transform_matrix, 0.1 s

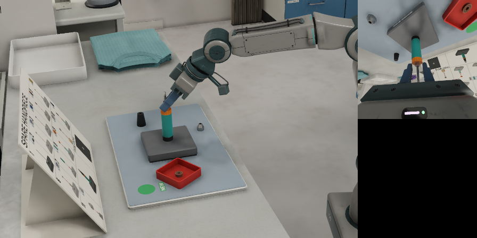R 630 -65 148, 62 -15 -77, 24 97 1, 27. Base. Camera 529 1363 852, 4 -88 -47, -100 -2 -5
matrix: -0.748 0.239 0.619 0.630 0.188 0.971 -0.147 -0.065 -0.636 0.006 -0.772 0.148; gripper: 0.027
base: 0.000 0.000 0.000

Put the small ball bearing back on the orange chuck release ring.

matrix: -0.748 0.239 0.619 0.598 0.189 0.971 -0.147 -0.067 -0.636 0.007 -0.772 0.156
